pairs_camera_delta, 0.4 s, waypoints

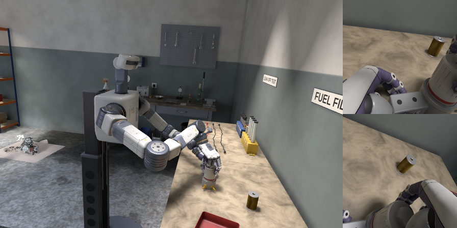R 203 283 1132, -7 96 26, 71 23 -66, 51, tips 16 13 124, 23 79 125, 6 79 125, -10 40 60, -21 39 55. L 208 341 1228, -15 81 -57, -99 -11 12, 28, tips 15 -26 124, 24 -69 125, 7 -69 125, -10 -40 60, -21 -40 54. Base. Camera 1531, 7 -96 -26

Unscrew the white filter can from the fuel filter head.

R: position x=+0 y=+2 z=+1 rotation rx=+1.0 ry=-15.1 rz=-4.1 grip=-15 thumb thumb_x=-1 thumb_y=+35 thumb_z=-9 index index_x=-1 index_y=-19 index_z=-4 middle middle_x=+0 middle_y=-17 middle_z=-4 ring ring_x=+0 ring_y=+1 ring_z=-3 little little_x=+0 little_y=+1 little_z=-3 | L: position x=+0 y=+1 z=+0 rotation rx=+0.0 ry=+0.1 rz=-0.1 grip=-15 thumb thumb_x=+3 thumb_y=-31 thumb_z=-12 index index_x=-2 index_y=+18 index_z=-5 middle middle_x=-1 middle_y=+16 middle_z=-6 ring ring_x=+0 ring_y=-1 ring_z=-3 little little_x=+0 little_y=-1 little_z=-2 | base forward=+0 left=+0 turn_left=+0.0
